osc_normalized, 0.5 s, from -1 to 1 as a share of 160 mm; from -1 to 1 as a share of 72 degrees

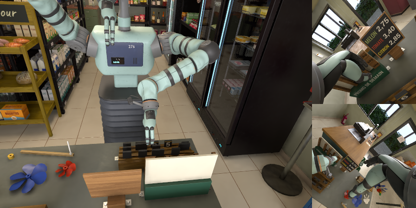R 404 -40 540, 0 0 -100, 100 0 0, 81, tips 13 -10 103, 18 89 104, 3 90 105. L 536 81 198, 17 0 -99, -99 -2 -17, 19, tips 13 -24 104, 18 -56 105, 3 -55 105. Base. Camera 1074 8 701, -83 14 -53, 14 99 5

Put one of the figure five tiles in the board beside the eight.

[0.001, -0.002, 0.000, 0.000, 0.000, 0.000, -1.00, 0.000, 0.000, 0.000, 0.000, 0.000, 0.000, 0.000, 0.000, 0.000, -0.469, -0.402, -0.343, 0.005, -0.023, -0.007, 0.63, 0.001, 0.018, 0.004, 0.001, 0.001, 0.000, 0.000, -0.005, -0.001, 0.000, 0.000, 0.000]
